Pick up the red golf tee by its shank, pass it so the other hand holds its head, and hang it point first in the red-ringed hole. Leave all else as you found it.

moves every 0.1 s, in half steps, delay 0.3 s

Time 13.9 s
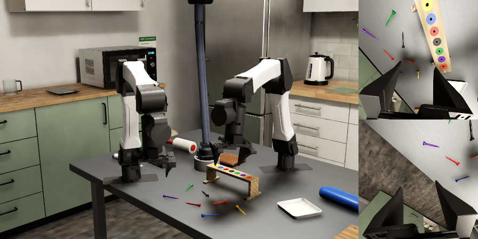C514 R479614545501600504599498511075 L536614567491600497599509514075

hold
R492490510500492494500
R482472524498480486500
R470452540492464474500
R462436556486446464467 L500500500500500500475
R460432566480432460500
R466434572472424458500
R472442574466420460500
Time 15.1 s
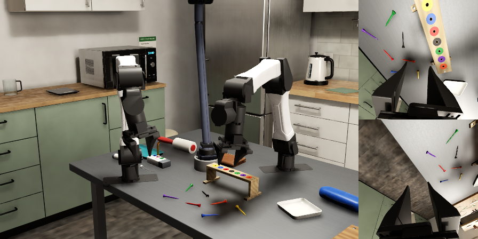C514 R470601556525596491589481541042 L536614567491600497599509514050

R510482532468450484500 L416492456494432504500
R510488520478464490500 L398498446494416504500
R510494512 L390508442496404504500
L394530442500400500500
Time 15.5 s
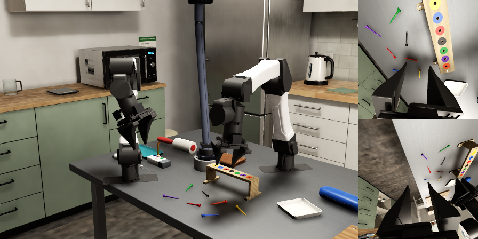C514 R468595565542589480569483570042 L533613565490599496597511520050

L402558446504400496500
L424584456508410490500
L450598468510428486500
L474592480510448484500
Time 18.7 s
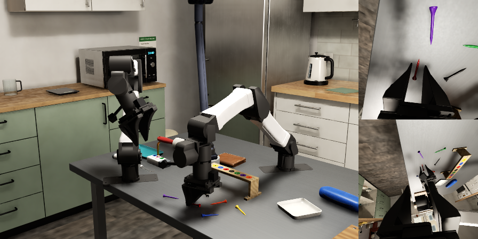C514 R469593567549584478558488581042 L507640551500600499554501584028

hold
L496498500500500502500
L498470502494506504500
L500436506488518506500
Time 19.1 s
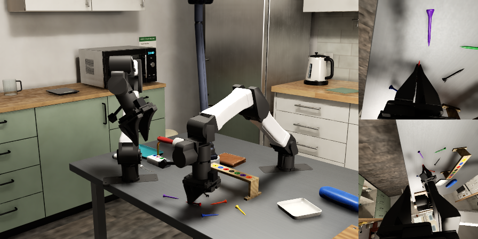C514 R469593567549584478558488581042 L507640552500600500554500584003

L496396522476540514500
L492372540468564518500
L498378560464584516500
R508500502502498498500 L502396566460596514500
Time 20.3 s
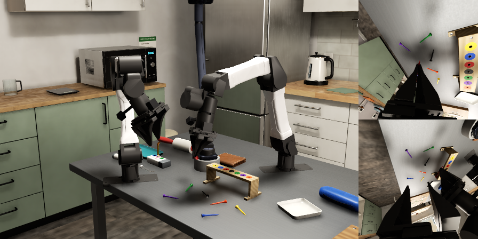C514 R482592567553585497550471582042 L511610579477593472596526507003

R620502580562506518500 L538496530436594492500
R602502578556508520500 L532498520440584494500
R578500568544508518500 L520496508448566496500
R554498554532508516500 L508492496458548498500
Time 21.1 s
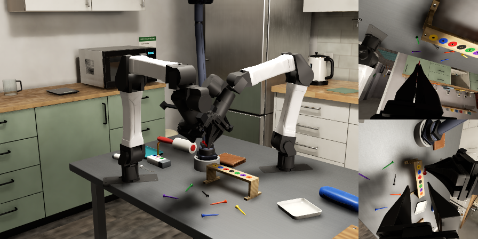C514 R514593582542581541553441561042 L522607594452576456571505430003

R502498504
R508502506504502496500
R516508510502500492483
R522514516504500488500
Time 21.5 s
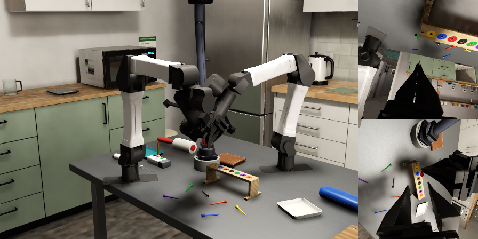C514 R515593583541581542555441559042 L521606593450573455568501426003

R528516520504500486500
R530516520508500484500
R530516520508500484500
R528516518508500486500
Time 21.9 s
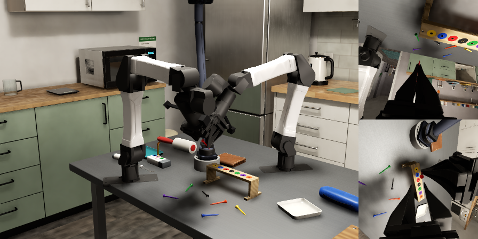C514 R516595585542580543555439558025 L521606593449573454567501426003

R526518518
R522516514504502494500
R516516510
R512512506500502498500
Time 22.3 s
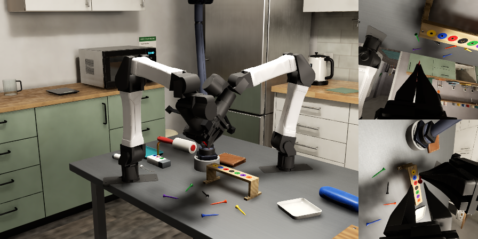C514 R518598588545576546551435556025 L521606593449573454567501426003

R508508506
R506504504
hold
hold
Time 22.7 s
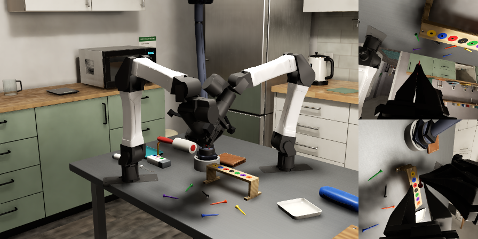C514 R520601589546575547551434555025 L521606593449573454567501426003

hold
R500496504500502500500
R498492508500502502500
R498492508
R498494506
hold
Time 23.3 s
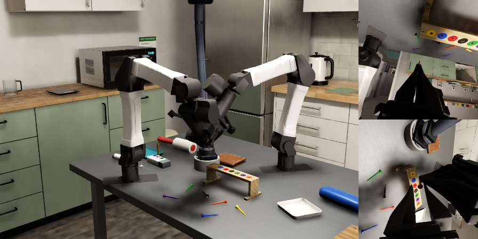C514 R520601590546575547551434556025 L521606593449573454567501426003

hold
R498498500500502502475
hold
hold
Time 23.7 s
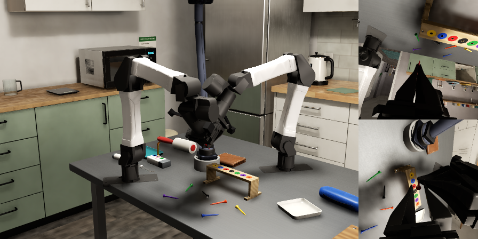C514 R520601591546575547551434555025 L521606593449573454567501426003

hold
L498496496496500502519
hold
hold
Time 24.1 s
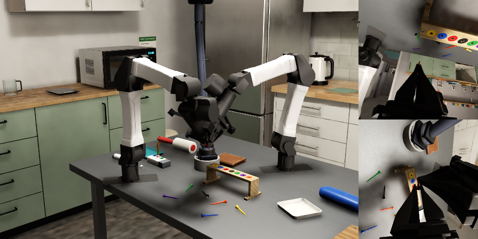C514 R520600591546575547551434555009 L521606593449573454567500426003

hold
L502494498498500500500
L526488514
R498498498498500504500 L556480532502498498528
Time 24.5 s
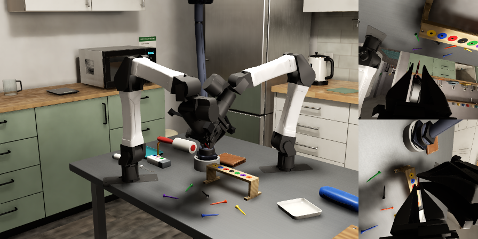C514 R520600591546575547551434555009 L521606593449573454567500426022

R500492488494502514500 L600474550504500496500
R504486476488504526500 L638478562506500492500
R518492468476508544500 L664490566
R532502466464512560500 L676506566
R546518472452518568500 L672522560
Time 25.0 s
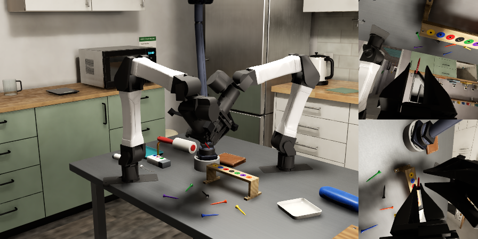C514 R520600591546576547551435556009 L525602597446571454566502425046

R556530474442526568500 L658530552
R556540478436530562500 L628534542
R554544482436530554500 L596530534
R538544482446526542500 L564526524
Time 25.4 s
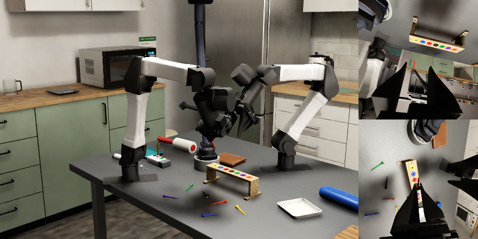C514 R527598587531588536561453564009 L547598604445570454566503425050

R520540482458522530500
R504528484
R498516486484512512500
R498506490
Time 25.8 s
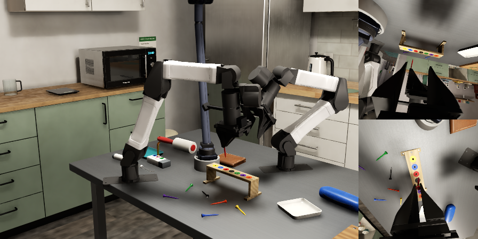C514 R538604587508599509572488568009 L563601607448572454568501427050

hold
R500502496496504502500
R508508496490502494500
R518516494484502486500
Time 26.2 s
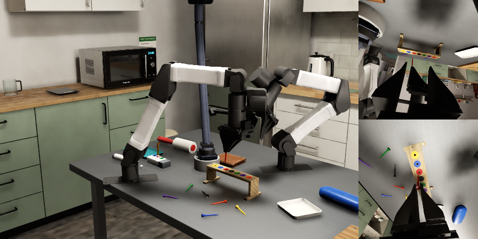C514 R539608585500600498577501564009 L565602608449572453568500427050

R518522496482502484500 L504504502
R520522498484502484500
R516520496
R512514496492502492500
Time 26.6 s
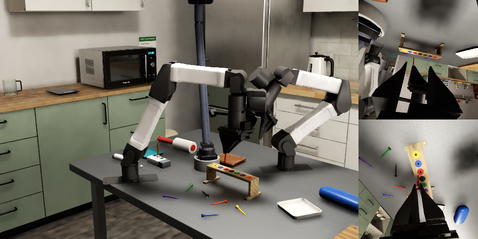C514 R538609585500600496577503564009 L564602609448572453568502427050

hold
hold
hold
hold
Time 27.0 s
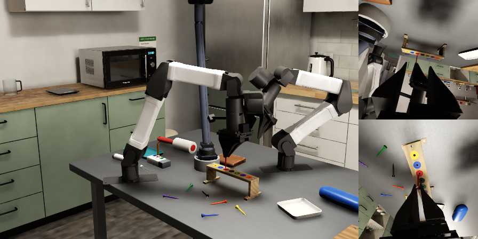C514 R539613585504599491577503564009 L563602610446572456566503425050

R500498504500502498500
R498496510502502500500
hold
R498494510
hold
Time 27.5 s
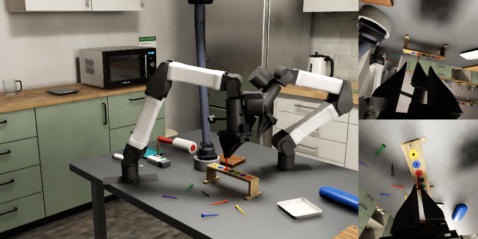C514 R539613585505599490577503564009 L563602611446572456565503424050

hold
R498496504502500500500
hold
R504502502502500498500
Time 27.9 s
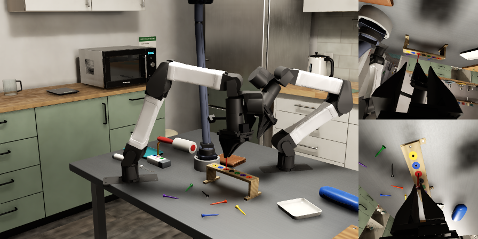C514 R539613586504599490577503564009 L563602611446572456565503424050

R508508502502500496500
R512516500
R512524498500500494500
R514536496
R514544496
R514546496500498496500
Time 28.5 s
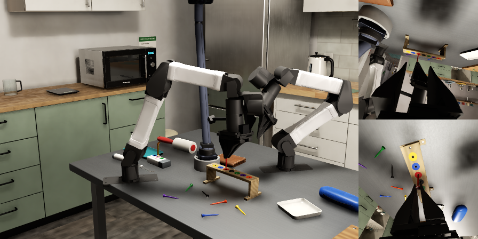C514 R539614586504599490577503564009 L563602611446572456565503424050

R512542494
R508536496
R506528496500498498500
hold
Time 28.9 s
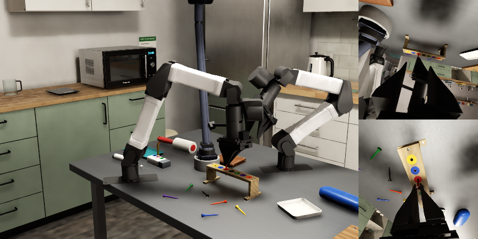C514 R539620586504599491577503564009 L563602611446572456565503424050

R506510496
hold
R506506496
R506506496498498498514
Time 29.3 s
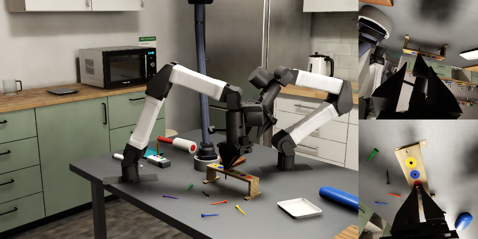C514 R539623586504600491577503564009 L563602611446572456565503424050

hold
hold
hold
R512504500
R508486500502500496500
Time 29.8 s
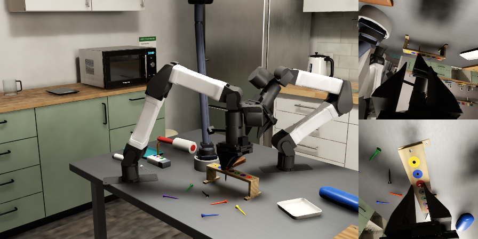C514 R538623585503599490576504565023 L563602611446572456565503424050

R504466502502502498527
R504438502
R496422504
R488424506
R480440508
R478464510
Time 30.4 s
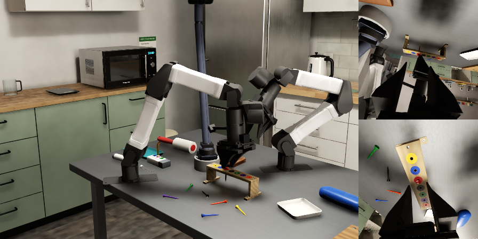C514 R540620585505599490576502565047 L563602611446572456565503424050

R480484508504502510500
hold
hold
hold
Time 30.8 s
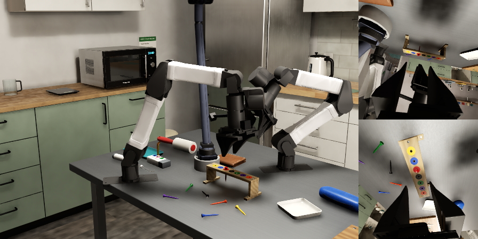C514 R541610585507599490576502565050 L563602611446572456565503424050

hold
R498500504
hold
hold
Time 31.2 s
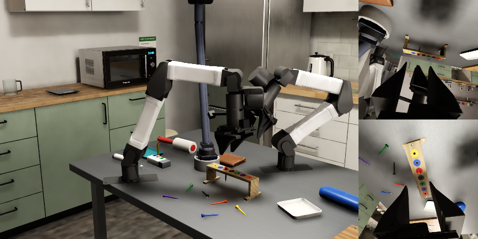C514 R539609585504599490576503564050 L563602611446572456565503424050

hold
hold
hold
hold
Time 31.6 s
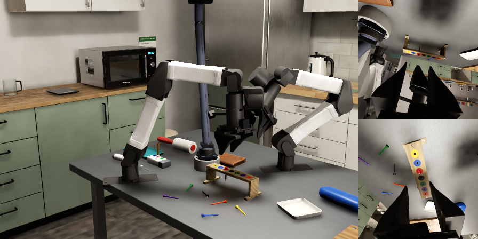C514 R539609585504599490576503564050 L563602611446572456565503424050

hold
hold
hold
hold
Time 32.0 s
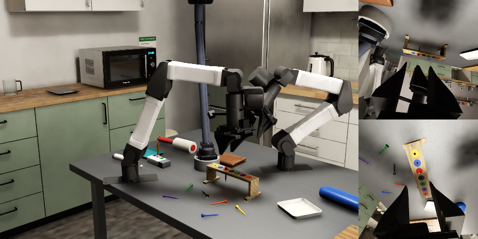C514 R539609585504599490576503564050 L563602611446572456565503424050

done
